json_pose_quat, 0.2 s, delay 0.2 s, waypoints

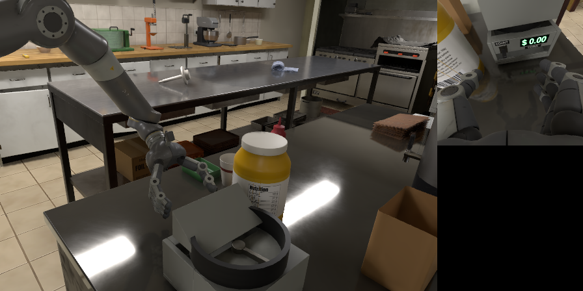R 317 572 100, 81 -26 -52, -38 -91 -15, 115, tips 0 -70 176, 30 68 178, 0 68 178, -30 68 178. Camera 765 5 557, -49 78 -39, 83 55 5
{"arm": {"position": [0.317, 0.572, 0.100], "rotation": [0.032, 0.846, -0.208, 0.489], "gripper": 0.115, "thumb": [0.000, -0.070, 0.176], "index": [0.030, 0.068, 0.178], "middle": [0.000, 0.068, 0.178], "ring": [-0.030, 0.068, 0.178]}}

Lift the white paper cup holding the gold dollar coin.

{"arm": {"position": [0.304, 0.601, 0.096], "rotation": [-0.004, 0.851, -0.138, 0.506]}}
